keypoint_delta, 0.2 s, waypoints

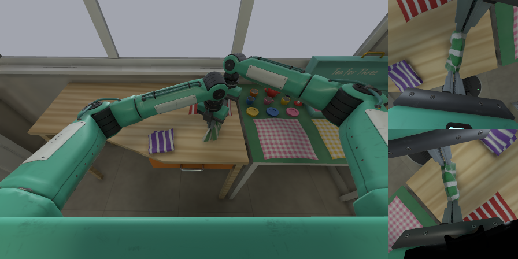R 126 515 514, -14 96 -22, -86 0 52, 2. L 71 517 420, 2 100 3, 86 -1 -51, 4. Base. Head 0 52. Camera 1395, 0 79 61, 100 0 0

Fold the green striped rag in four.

R517500502487499504498499504 L500499515502501493499500505 B500500500
